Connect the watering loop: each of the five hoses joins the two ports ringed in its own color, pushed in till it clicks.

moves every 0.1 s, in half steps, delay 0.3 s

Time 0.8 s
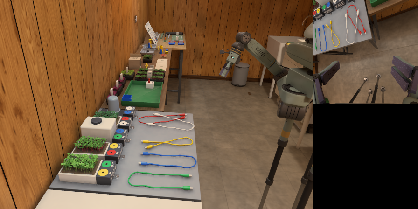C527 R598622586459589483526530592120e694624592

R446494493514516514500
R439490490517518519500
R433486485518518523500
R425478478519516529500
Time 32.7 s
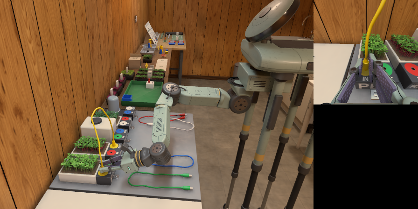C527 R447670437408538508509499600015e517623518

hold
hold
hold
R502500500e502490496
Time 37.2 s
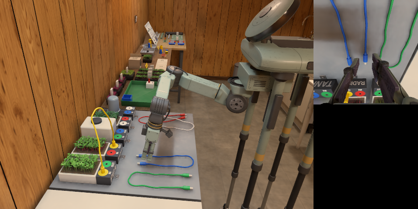C527 R490673462481598498494497400034e521612551

R500510500
R500504500
R500500500
hold
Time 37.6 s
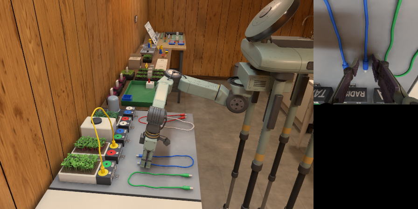C527 R489682462483598501494500400034e520616549

R500500500500500500466
hold
hold
hold
hold
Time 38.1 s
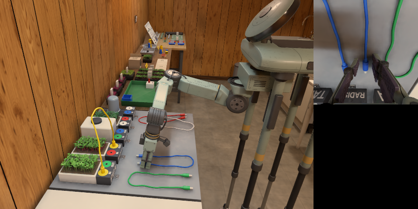C527 R489682462483598501494500400033e520616549

hold
hold
hold
hold
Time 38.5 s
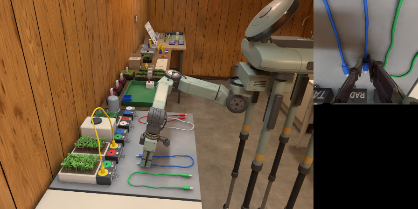C527 R489682462483598501494500400016e520616549

hold
R500498500
R500486500
R500472502500502500500
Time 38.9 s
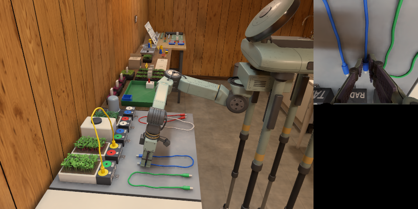C527 R489682462483598501494500400015e520616549

R498454504498508500500
R497446506496518502500
R495454514494538504500
R494470521491556507500
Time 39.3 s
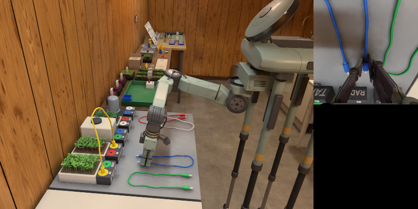C527 R489680462482598501494500400015e520615549

R490484527487568509500
R488490529485572511500
R490492529483572511500e510494527
R490492529481574512500
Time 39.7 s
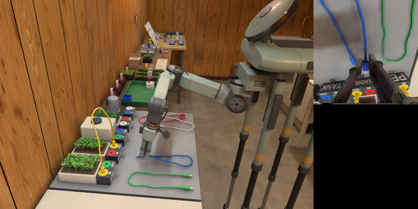C527 R488670464480598502469495405015e522609551

R490492531481574512500
R488492531479574512500
R490490529477572512500
R490492527477572512500
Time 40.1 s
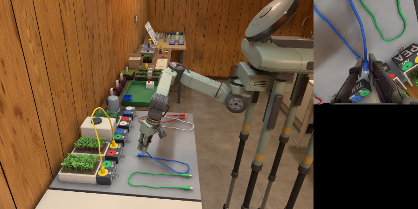C527 R486668470473596502427481434015e524607557

R490492529475572512500
R490492529473572512500
R488490531471572512500
R490490531471572512500
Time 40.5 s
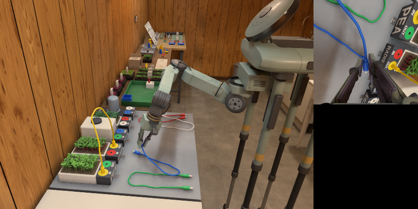C527 R484667477466594503407467483015e527605562

R490492529471570512500
R490492529469568513500
R488492529469568513500e510510525
R486490531467568517500
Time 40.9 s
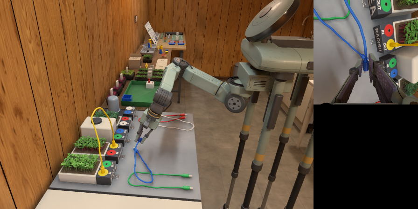C527 R482665483459591504416461538015e530604568

R483490534472564524500
R475488540477560534500
R468486545482554546500
R462482549484550555500
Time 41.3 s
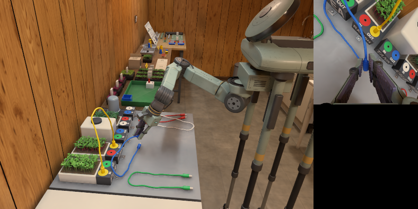C527 R479663489453588505449468580015e533605573

R460480551487546561500
R460480551485542563500
R460484549481536566500
R460488547481528562500
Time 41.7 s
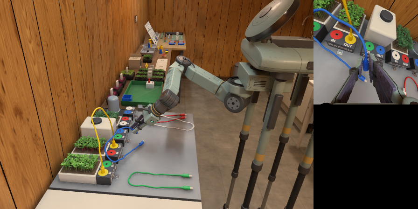C527 R473660498432571516493472596015e535604576

R461498539484520551500
R462512531489512539500
R466526521496506524500e489512491
R469532515499502514500e491496483
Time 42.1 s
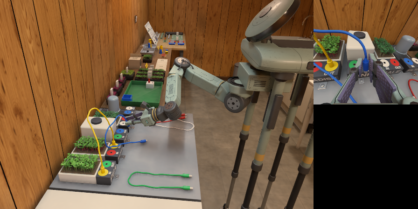C527 R465657509413539530528489595015e534607576

R477526508500500506500e493494485
R484520505502500502500
hold
hold
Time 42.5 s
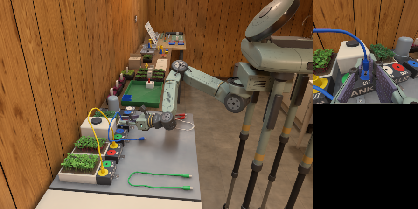C527 R457661514408521534534500594015e531611574

hold
hold
hold
hold
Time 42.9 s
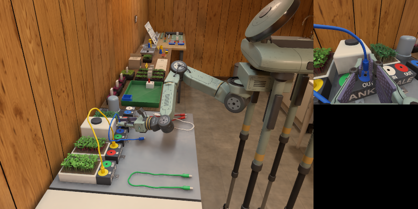C527 R455664514408520534534500594015e531611573

R500500500498500500500
hold
hold
hold
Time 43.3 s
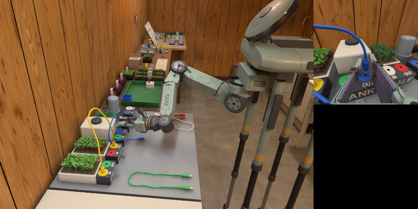C527 R455664514408520534534500594015e531611573

hold
hold
hold
R500506500498500500500
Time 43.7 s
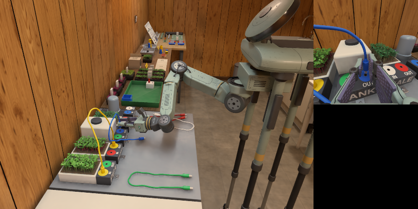C527 R455664514408521534534500594015e531611573

R498516498
R498522500498500500500e496504494
R500522500e495494490
R500512500
hold
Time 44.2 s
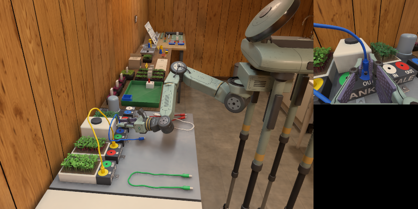C527 R455666514408521533534501594015e530612573

R500506500
hold
hold
hold
hold
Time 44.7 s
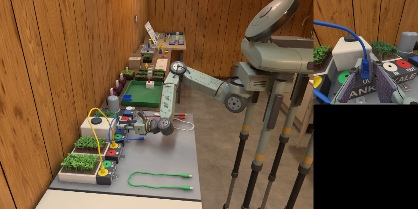C527 R455667514408520533534502594015e530612571

hold
R498514500498500496500
R498522500498500494500
R496526500497500492500
R496530500497498492500
R496534500
R496538500
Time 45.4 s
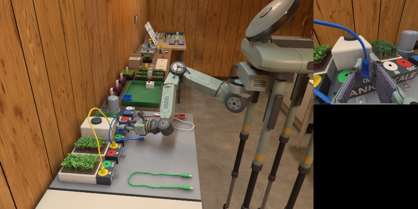C527 R455668514408521534535502594015e529613571

R496538500497500492500
R496540500
R494544500
R494548500
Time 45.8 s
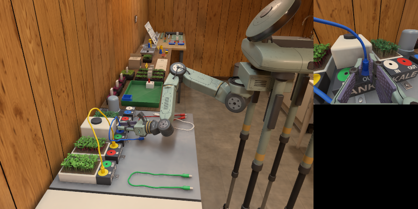C527 R455670514408521533534502594015e529614571

R494550500
hold
hold
R498524500497500492500
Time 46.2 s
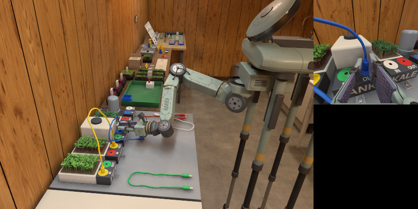C527 R455670514408519534535502594015e529615571

R500502500500500498500e502488498
R500494500
R500492500
R500490500
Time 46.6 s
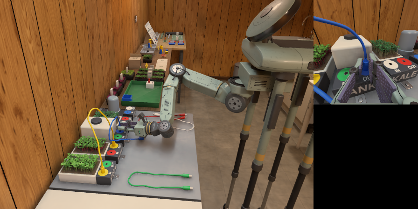C527 R455670514408518534535502594015e528615571

hold
hold
R502492500500500504500
R502492500500500504519
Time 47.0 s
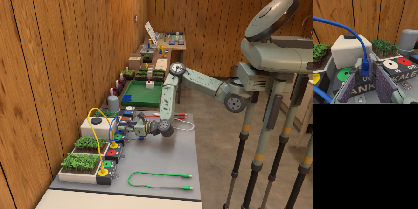C527 R455670514408520534534501594015e529613571

hold
hold
hold
hold
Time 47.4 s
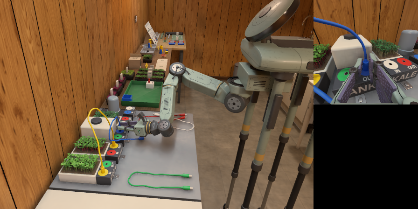C527 R455669514408519533534502594018e529613571

R500502500
R504500498
R510498497
R519494492
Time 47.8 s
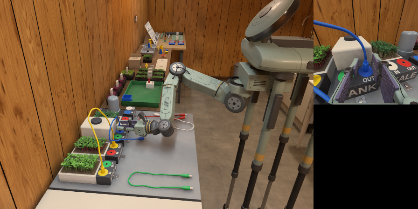C527 R455669514408519534534502594034e529613571

R533486489498500496500
R545474482495500488500
R555460481492500479500
R559452481489500467500e530454526
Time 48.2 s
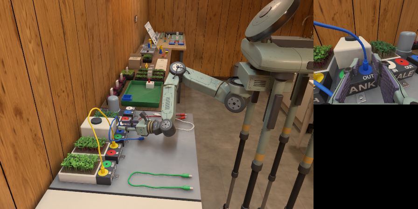C527 R458668513408519533534502594034e529613571

R565448481488496453500e539454531
R571456482489490443500e546462546
R575472486488482433500
R577484490486476431500
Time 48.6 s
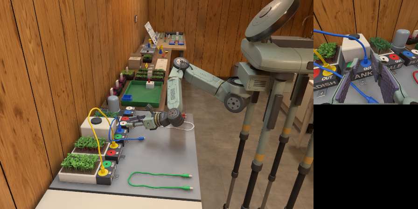C527 R470659509413538531534502594034e533607574

R571490490485472435500
R559494491485474445500
R542496493489480461500
R524498496494488476500
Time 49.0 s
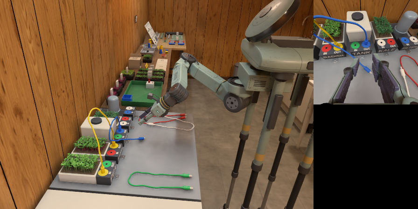C527 R485653507435575516521497598034e542602584

R510500499
hold
hold
hold
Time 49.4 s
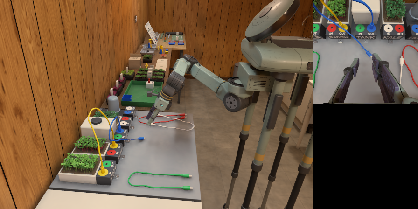C527 R493652505454589504508500600034e546606590

R494508500503494494500
R488516501507486485500
R480526504512476477500
R476534506514470471500
R474538504515464467500
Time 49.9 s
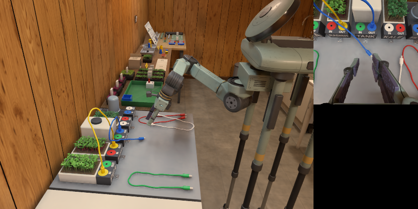C527 R492653506457590504505498600034e545606589

R472538504513464467500
R472538504511462467500
R472538506509462465500
R474536506507462465500
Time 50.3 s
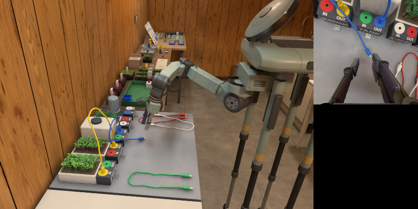C527 R487660506476597506481489598034e540609585

R474538506505462465500
R476542504502466470500e471522462
R480546504500472476500e477508466
R488548501501482486500
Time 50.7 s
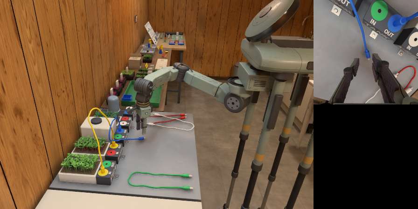C527 R482668508500600508453492588034e533615578

R494546500500492494500
R498538500
R500526502
hold
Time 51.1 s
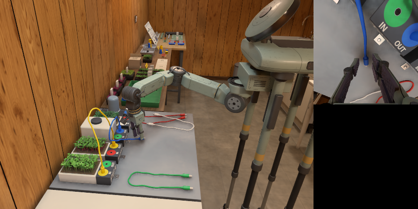C527 R478678508514599510438501579034e528618572

R500502500
hold
hold
R500500500500500500466
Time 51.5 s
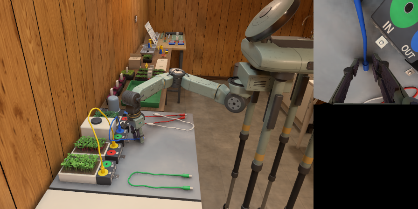C527 R478682508514599510438501579034e528621572

hold
hold
hold
hold
hold
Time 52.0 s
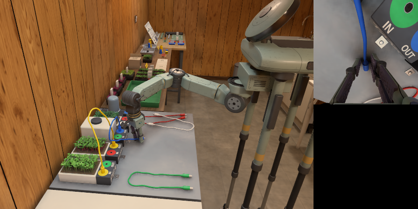C527 R478682508514599510438501579022e528621572

hold
hold
hold
hold
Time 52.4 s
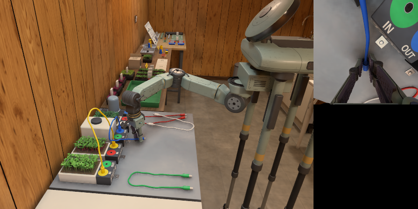C527 R478682508514599510438501579015e528621572

R500494500
R500480500
R500462504502502504500
R501446512503508510500
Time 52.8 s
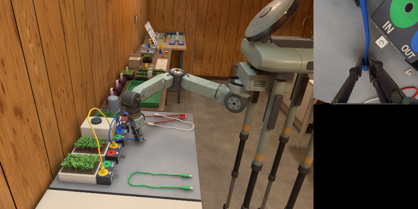C527 R478682508514599510438501579014e528621572

R506442526504518520500
R510450543505532532500
R511462559504542544500
R512470567500548552500
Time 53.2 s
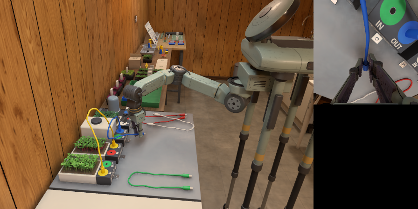C527 R478674510509599510441497581014e529617573

R510474569498550554500
R504474574496552554500
R488474577498554550500e564482547
R471476583502556550500e537508533
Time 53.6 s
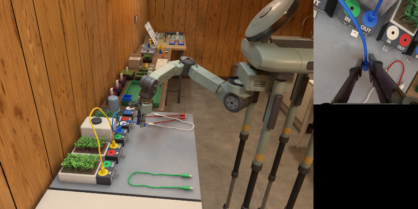C527 R481666522480597514473481594014e542607586

R457478586506558550500e516522523
R449480588506556552500e507516511
R447480589506552554500
R447480587505548556500
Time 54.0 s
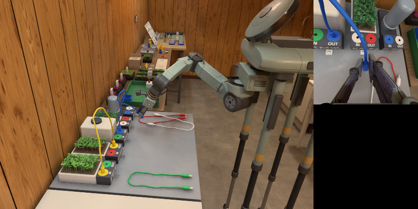C527 R477661539453584527518479596014e555604597

R450490576502540550500
R457506562501526538500
R462520547502516526500e494518502
R469532533503506516500e492508497
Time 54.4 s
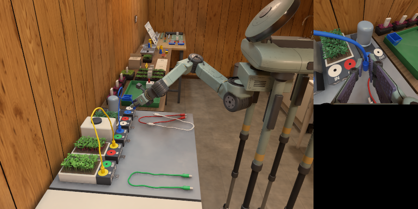C527 R466657557439562549557491582014e557607599

R476532520
R485524513502500502500
R493514509
hold
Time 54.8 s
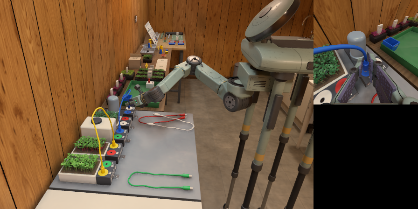C527 R459661566435551556565500576014e556610599

hold
R500500500
R500500500500500502500
hold
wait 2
